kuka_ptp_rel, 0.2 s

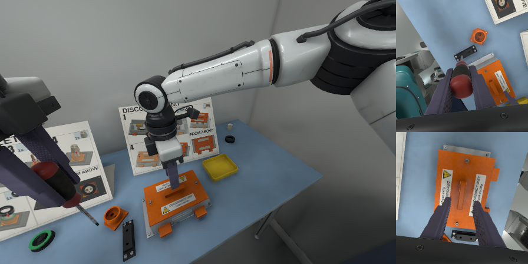R joints 121 3 -113 88 123 -74 145, 420 30 1000, 0 -1 -100, -95 -30 1, 42. L joints 151 48 -116 119 134 -92 150, 319 199 1138, 1 -1 -100, 100 -4 1, 29. Torso joints 357. Base. Camera 157 -13 1344, 82 -12 -57, -14 -99 0

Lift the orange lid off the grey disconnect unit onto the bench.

R: PTP_REL {A1 -1.68, A2 -0.56, A3 -2.45, A4 1.10, A5 -1.30, A6 3.87, A7 0.56}
L: GRIP(0.0)
